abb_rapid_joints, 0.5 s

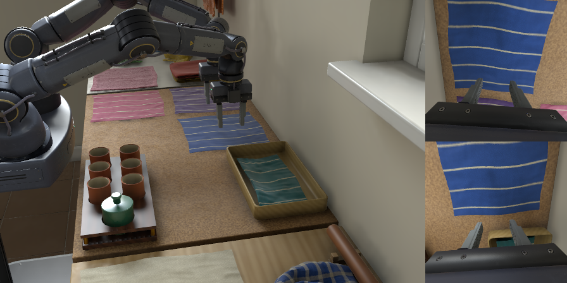R joints -4 68 24 52 -44 74 -59, 634 -72 89, 0 -1 -100, 100 1 0, 54. L joints -4 64 12 55 -33 69 -65, 632 110 89, 0 -1 -100, -100 -1 0, 54. Torso joints 524. Base. Camera 338 -1321 676, 17 88 -45, 98 -20 -1
T_ROB_R: MoveAbsJ [-3.6,68.0,23.9,51.6,-44.1,73.6,-59.4], vmax, fine, tool0;
T_ROB_R: g_MoveTo 53.9;
T_ROB_L: MoveAbsJ [-4.4,63.5,12.3,55.2,-32.9,68.8,-65.3], vmax, fine, tool0;
T_ROB_L: g_MoveTo 53.8;
Set_torso [524.2];
Set_base [0.0,0.0,0.0];

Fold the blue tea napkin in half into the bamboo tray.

T_ROB_R: MoveAbsJ [-5.6,75.1,22.5,48.6,-44.7,69.5,-57.4], vmax, fine, tool0;
T_ROB_R: g_MoveTo 56.9;
T_ROB_L: MoveAbsJ [-0.2,66.5,10.8,57.2,-34.2,62.7,-67.3], vmax, fine, tool0;
T_ROB_L: g_MoveTo 56.8;
Set_base [0.0,-0.1,0.0];
